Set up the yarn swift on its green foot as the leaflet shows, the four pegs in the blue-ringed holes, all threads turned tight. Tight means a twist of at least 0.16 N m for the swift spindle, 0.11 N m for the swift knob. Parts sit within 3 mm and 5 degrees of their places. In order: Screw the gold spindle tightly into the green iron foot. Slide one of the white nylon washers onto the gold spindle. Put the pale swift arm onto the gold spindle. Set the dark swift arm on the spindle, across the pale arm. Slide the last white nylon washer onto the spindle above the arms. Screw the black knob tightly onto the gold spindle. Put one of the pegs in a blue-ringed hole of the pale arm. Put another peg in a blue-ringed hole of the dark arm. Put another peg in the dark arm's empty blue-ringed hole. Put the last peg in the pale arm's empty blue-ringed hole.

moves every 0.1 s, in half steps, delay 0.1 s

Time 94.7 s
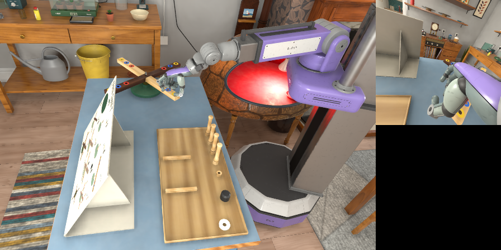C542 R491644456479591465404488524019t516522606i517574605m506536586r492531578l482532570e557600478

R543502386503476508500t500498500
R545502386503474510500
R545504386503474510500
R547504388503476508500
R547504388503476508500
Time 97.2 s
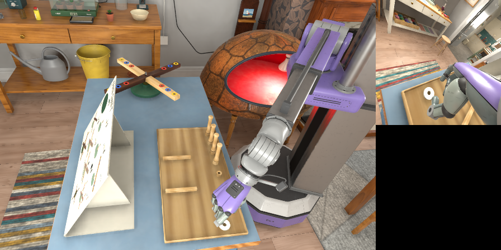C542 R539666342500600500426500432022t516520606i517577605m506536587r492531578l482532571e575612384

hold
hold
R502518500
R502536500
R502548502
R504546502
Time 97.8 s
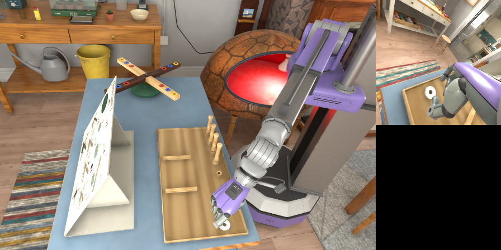C542 R539671342500600500426500432022t516520606i517577605m506536587r492531578l482532571e574617384

R504536502
R504528500
R502514500
hold
hold
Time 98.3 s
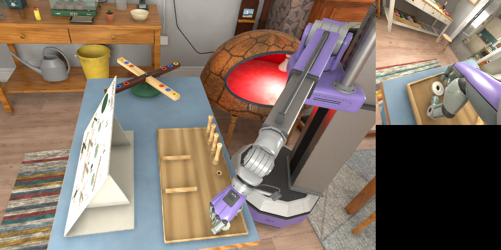C542 R539678342500600500426500432022t516520606i517577605m506536587r492531578l482532571e574622384

R502502500
R502504500
Ri499500500
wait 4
R502502502t500503499i500497500
Rt501504498i501495500
hold
R504500500t501504499i501495500
Rt500504500i500495500
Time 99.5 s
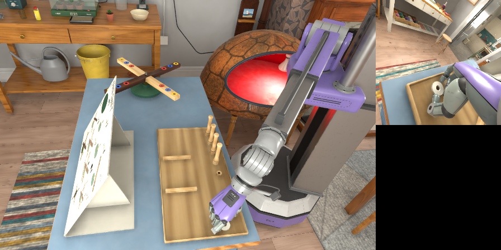C542 R539678343500600500426500432016t517524604i517572605m506536587r492531578l482532571e574622384

Rt500504500
Rt500502500i500498500
Rt500500499i500498499m500499499r500500499l501500499
R502502500t500502499i500496498m500498496r500499496l501499496
Rl502499496
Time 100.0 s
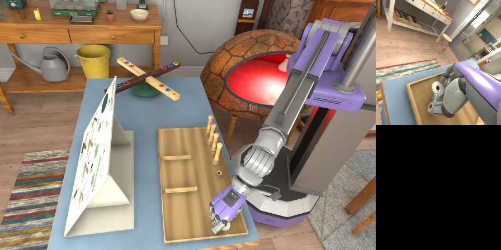C542 R539678342500600500426500432013t517525604i517569605m507536586r492531577l482532569e574622384

Rt501504499i501496499m500498496r500499496l502499496
Rm500498496r500499496l501499496
Rt501504499m500498496r500499496l501499496
Rm500499496r500499496l501499496
Rm500499496r500499496l501500497
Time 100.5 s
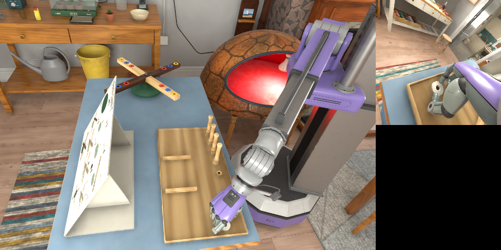C542 R539678342500600500426500432010t518526604i518568605m507533579r492529572l483530562e574622384

Ri500496499m500499496r500499496
hold
Rm500500497r500500496l500501499
hold
R502498500
R502494500m500501498r500500497
R502488502
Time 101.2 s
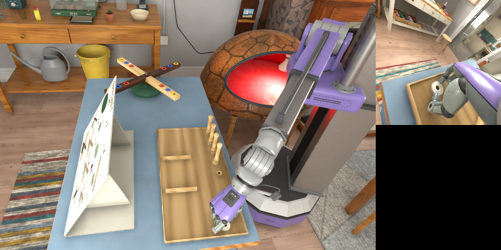C542 R539677342500600500426500432008t518526604i518567604m507532574r492529567l483531559e574621384

R501476506t500504499i501496499
R496464516500502500500
R483458540500504500500
R470460569500506500500
R462462590500508500500
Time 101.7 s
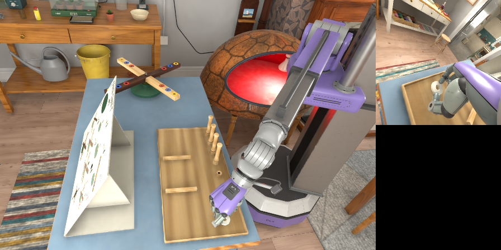C542 R536670348500600500425500434008t518527604i518568605m507533572r492529566l483531559e572614391

R457466600500510500500
R455470602500510500500
R454474604500510500500
R452474603502510500500
R452476603502510500500
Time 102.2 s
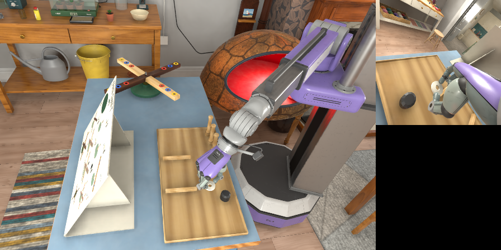C542 R525662373501600499420500440008t518527604i518568605m507533572r492529566l483531559e565607413

R452478605502510500500
R454480606500508500500
R452480607502508502500
R452480607502510502500
R452480605502510500500
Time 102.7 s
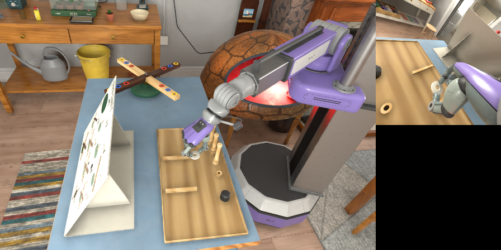C542 R513656399500600499416500446008t518527604i518567605m507533572r492529566l483531559e557602435

R452482603500510500500
R452484605500510500500i500495498
R452484605502510500500
R452484605502510500500
R452484605502510500500
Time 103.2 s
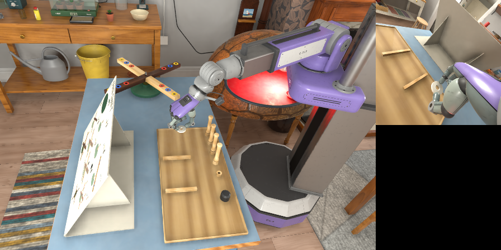C542 R500652426501600499411500454008t518527604i518567605m507533572r492529566l483531559e549599456

R454484606500508502500
R454486606500508502500
R452486607502510500500
R452488605502510500500
R452488605502510500500
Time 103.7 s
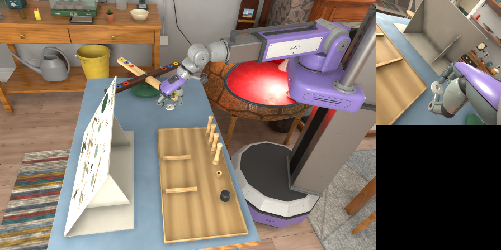C542 R488648452501600499408500461008t518527604i518567605m507533572r492529566l483531559e540595476

R452488607500510500500
R452488607502510500500
R452490607502510502500
R452492605502508502500
R452494607500510500500
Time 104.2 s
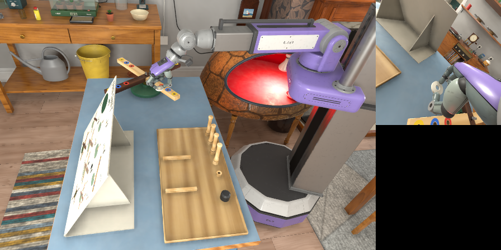C542 R476646479500600500405500468008t518527604i518567605m507533572r492529566l483531559e530593497

R452494607500510500500
R452496605502510500500
R452500605502510502500
R455504600502508502500
R462510586500508502500
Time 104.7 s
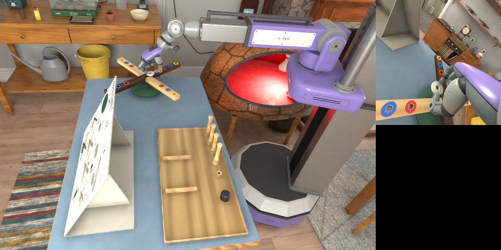C542 R464645506500600500403500476008t518527604i518567605m507533572r492529566l483531559e519593517

R470516567500506500500
R483524542
R494528521502502500500
R501518506
R502506502
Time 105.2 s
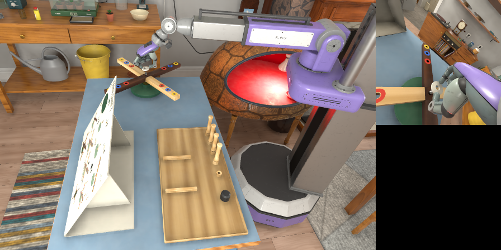C542 R459650518501600500402501479008t518527604i518567605m507533572r492529566l483531559e515597525

hold
hold
R502502500500500502500
R504508502499500506500
R506510503501500506500
R506512503501500506500
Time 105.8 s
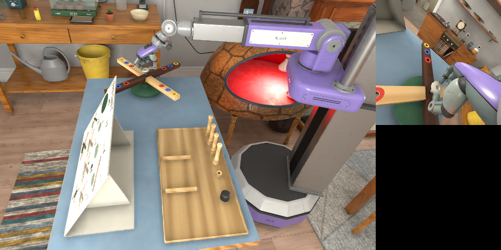C542 R459651518498600500402498480008t518527604i518567605m507533572r492529566l483531559e516598525

R504512500
R504512500
R502512502
R502512502
R502512502
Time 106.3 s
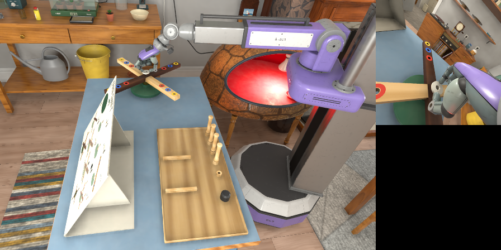C542 R459655518496600501402496480008t518527604i518567605m507533572r492529566l483531559e517601525

R502512500
R502512500
R502514500
R504512500
R502508500
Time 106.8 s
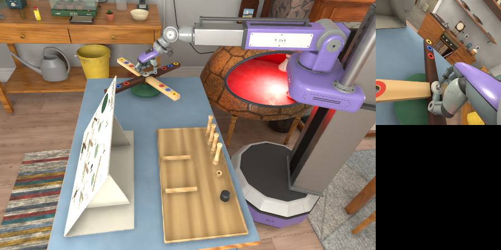C542 R459658518496600501402497479008t518527604i518567605m507533572r492529566l483531559e517604525

hold
hold
R502500502
hold
hold
hold
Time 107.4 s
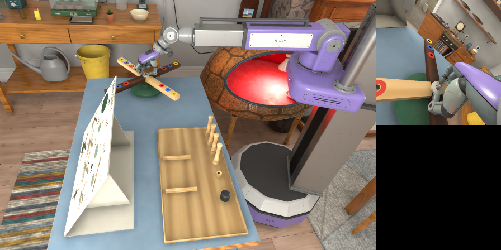C542 R459658518496600501402496479008t518527605i518567605m507533572r492529566l483531559e517604525

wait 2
Rt501503499i501496498
Rt500501500i500499500r500500499l501500500
Rt500499500i500501500r500500501l499500500
Rr499500500l500500501
Rt500498500i500502500r500500499l500500501
R504498500r500500499l501500500
R504484500t499497500i499504500
R504466500t499495501i499507500m500501504r500500503l500500503
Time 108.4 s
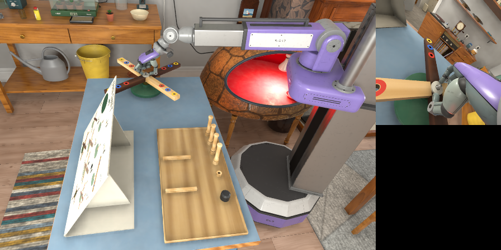C542 R459658518496600501402496480011t518525605i518569605m507533572r492529566l483531559e517603525

R504454500t499495501i499507500m500502508r499501507l500500505
R504454500m500502511l500499507
R502468500m500502509r499502506l500501507
Rm500501506r500501503
Rm500501504r500501503l500502505
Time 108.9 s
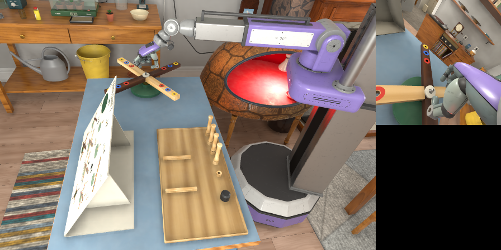C542 R459649518496600501402496480021t517519606i517576605m507535584r491530575l482531566e517596524

Rr500501502l500501502
Rl500501502
Rt500500501i500501502r500500501
Rt500496505i500507509m499506511l500500501
Rt502486513i502517514m498522527l500500501
Rt500477515i505523512m499552535l500500501
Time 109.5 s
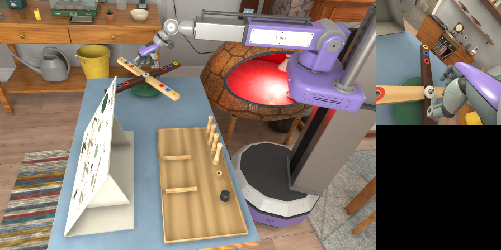C542 R459649518496600501402496480033t517515612i517584614m506542598r491531578l482532569e517596524

Rt497476510m500560525l500500501
Rt499485503i505507501m502542510
Rt500492500i503504499m501524500
Ri502503499m501510499
Rt499498500
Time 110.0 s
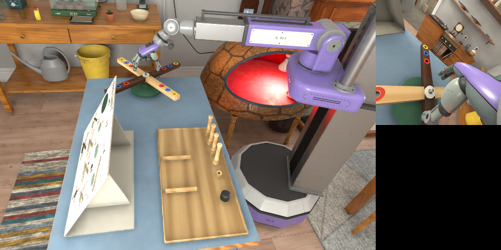C542 R459649518496600501402496480093t517491622i523603619m506603623r491531578l482532570e517596524

R507498493500498502500t498505501i501498501m500495500
R517492478499494508500t498509500i500494502m500490500
R529488453498490516500t499512500i500491503m500488500
R540486428500484522500t500511500i500491503m500489500
R548488411499480526500t500511500i500491502m500490500
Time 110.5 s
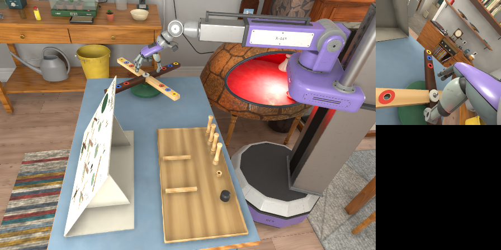C542 R463647509487599500404488473077t515502622i524595622m506592623r491531578l482532570e525597519

R551488399499476528500t500511500i500491501m500489500
R554490395497476528500t500509500i500490501m500489500
R554492391495476526500t500507500i500489500m500493500
R554494393496476522500t500505500i500494500m500495500
R552494393496474518500t500505500i500496500m500496500
